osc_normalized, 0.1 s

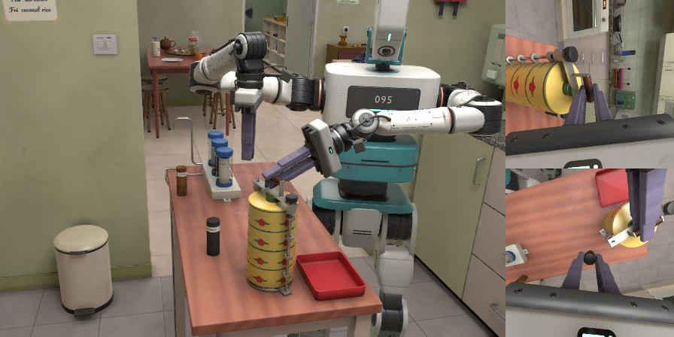R 419 -361 287, -1 0 -100, 100 -8 -1, 25. L 526 -299 265, 41 -81 -43, 24 -35 90, 15. Base. Camera 1557 -257 682, -93 -7 -36, -9 100 3

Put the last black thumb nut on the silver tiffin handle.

[0.000, 0.000, 0.000, 0.000, 0.000, 0.000, 0.70, 0.000, 0.000, 0.000, 0.000, 0.000, 0.000, 0.84, 0.000, 0.000, 0.000]
